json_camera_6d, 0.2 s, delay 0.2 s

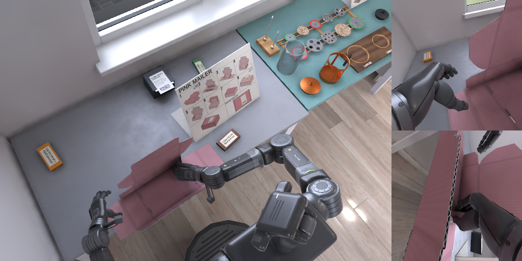R -59 174 1485, -16 -18 97, -98 11 -14, 0, tips 13 44 122, 22 56 124, 4 57 124, -12 57 121, -28 57 110. L -329 294 1346, 29 5 96, 55 81 -21, 84, tips 15 3 124, 21 -96 125, 4 -96 125, -12 -96 122, -28 -97 106. Base. Camera 1428, 5 -44 -89
{"right": {"position": [-0.059, 0.174, 1.485], "rotation": [0.082, 0.977, 0.198, -0.984, 0.111, -0.139], "gripper": 0.000, "thumb": [0.013, 0.044, 0.122], "index": [0.022, 0.056, 0.124], "middle": [0.004, 0.057, 0.124], "ring": [-0.012, 0.057, 0.121], "little": [-0.028, 0.057, 0.110]}, "left": {"position": [-0.329, 0.294, 1.346], "rotation": [0.784, -0.584, -0.208, 0.549, 0.810, -0.206], "gripper": 0.084, "thumb": [0.015, 0.003, 0.124], "index": [0.021, -0.096, 0.125], "middle": [0.004, -0.096, 0.125], "ring": [-0.012, -0.096, 0.122], "little": [-0.028, -0.097, 0.106]}, "base": [0.000, 0.000, 0.000]}

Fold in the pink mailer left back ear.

{"right": {"position": [-0.056, 0.177, 1.497], "rotation": [0.084, 0.979, 0.185, -0.986, 0.108, -0.125], "gripper": 0.000, "thumb": [0.020, 0.072, 0.106], "index": [0.020, 0.039, 0.117], "middle": [0.004, 0.049, 0.120], "ring": [-0.012, 0.055, 0.120], "little": [-0.027, 0.054, 0.109]}, "left": {"position": [-0.343, 0.294, 1.370], "rotation": [0.779, -0.588, -0.218, 0.547, 0.807, -0.222], "gripper": 0.072, "thumb": [0.015, -0.009, 0.125], "index": [0.021, -0.089, 0.126], "middle": [0.004, -0.092, 0.125], "ring": [-0.012, -0.091, 0.122], "little": [-0.028, -0.093, 0.108]}, "base": [0.000, 0.000, 0.000]}
